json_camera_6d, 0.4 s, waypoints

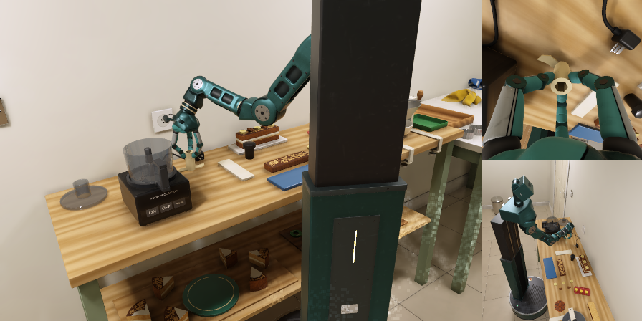R -186 -25 1373, 4 91 42, 87 -24 43, 24, tips 0 -21 150, 18 10 150, -17 10 150. Base. Camera 619, -5 -91 -41
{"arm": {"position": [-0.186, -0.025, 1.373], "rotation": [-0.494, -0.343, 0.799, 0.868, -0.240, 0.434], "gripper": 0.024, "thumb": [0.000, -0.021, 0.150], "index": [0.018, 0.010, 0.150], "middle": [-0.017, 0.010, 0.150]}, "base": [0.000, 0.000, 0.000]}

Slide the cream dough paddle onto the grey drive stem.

{"arm": {"position": [-0.201, -0.104, 1.323], "rotation": [-0.498, -0.441, 0.747, 0.863, -0.161, 0.479], "gripper": 0.009, "thumb": [0.000, 0.004, 0.135], "index": [-0.014, -0.009, 0.125], "middle": [0.014, -0.007, 0.127]}, "base": [0.000, 0.000, 0.000]}
